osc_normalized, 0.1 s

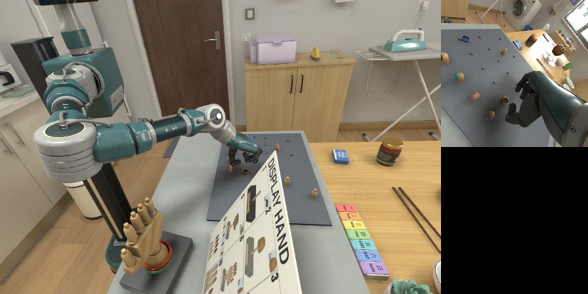R 568 -257 50, 0 -1 -100, 98 19 0, 17, tips 17 25 106, 17 69 108, 6 44 74, -10 40 66, -22 39 59. Base. Camera 498 -838 513, -1 83 -55, 100 -5 -9

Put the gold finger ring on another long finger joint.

[0.001, -0.001, -0.024, 0.000, 0.000, 0.000, 0.64, 0.000, 0.000, 0.000, 0.000, 0.000, 0.000, 0.000, 0.000, 0.000, 0.000, 0.000, 0.000, 0.000, 0.000, 0.000, 0.000, 0.000, 0.000]
